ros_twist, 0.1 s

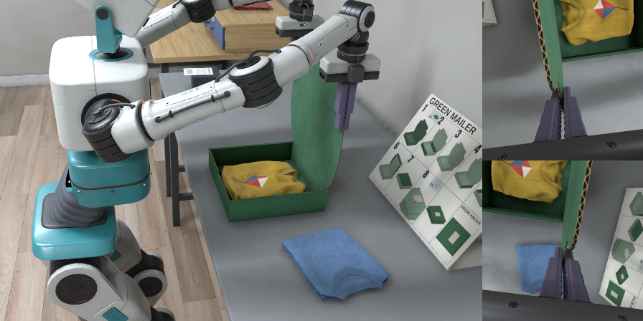R 588 -187 277, 0 0 -100, 100 -3 0, 4. L 596 154 277, 0 1 -100, -100 2 0, 5. Base. Camera 40 -1216 824, 24 83 -50, 96 -26 3

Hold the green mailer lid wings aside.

right_twist: {linear: {x: -0.028, y: 0.000, z: -0.001}, angular: {x: 0.05, y: 0.07, z: -0.61}}
right_gripper: {position: 0.007}
left_twist: {linear: {x: -0.027, y: -0.002, z: 0.000}, angular: {x: -0.06, y: -0.06, z: 0.53}}
left_gripper: {position: 0.008}
cmd_vel: {linear: {x: 0.000, y: 0.000}, angular: {z: 0.00}}
